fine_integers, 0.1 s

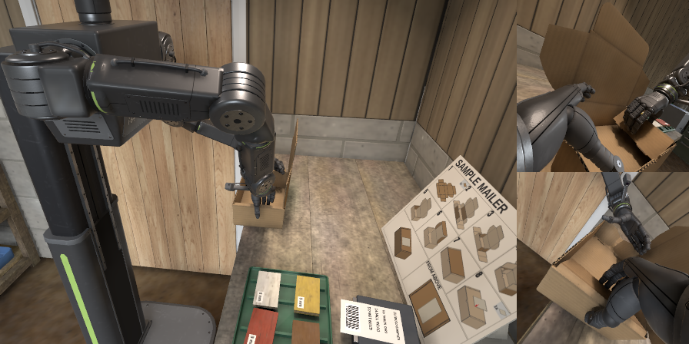R 387 110 872, 2 2 -100, 4 100 2, 48, tips 13 9 104, 18 69 105, 3 69 106, -11 70 102, -23 72 92. L 373 272 908, -7 -95 -31, -97 14 -22, 81, tips 13 31 89, 18 -110 90, 4 -111 91, -10 -111 88, -26 -107 67. Base. Camera 465 -686 1440, -9 87 -48, 99 11 2
38701,10984,87167,615,31163,371,4792,1279,870,10433,1757,6924,10547,340,6921,10554,-1099,6956,10231,-2298,7165,9159,37298,27227,90829,12286,-16672,11381,8060,1315,3141,8893,1794,-10972,8964,387,-11062,9089,-1048,-11091,8764,-2638,-10697,6717,0,0,0

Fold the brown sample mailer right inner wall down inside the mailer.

38731,10682,86990,482,31335,184,4458,1282,1236,10409,1739,6878,10550,343,6878,10580,-1099,6949,10229,-2295,7167,9157,37309,27183,90435,12148,-16682,11521,8060,113,2941,8894,1793,-10985,8955,439,-11069,9032,-1045,-11066,8786,-2936,-10788,6431,0,1,-1
